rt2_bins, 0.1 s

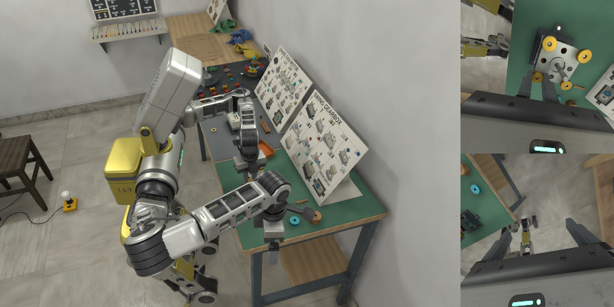R 380 -309 292, 0 0 -100, 0 -100 0, 110. L 341 65 129, 0 0 -100, 95 31 0, 20. Base. Camera 309 -805 1055, -3 74 -67, 100 0 -5

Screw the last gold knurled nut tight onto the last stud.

0 128 128 128 128 128 128 0 128 128 128 128 128 127 186 128 128 128
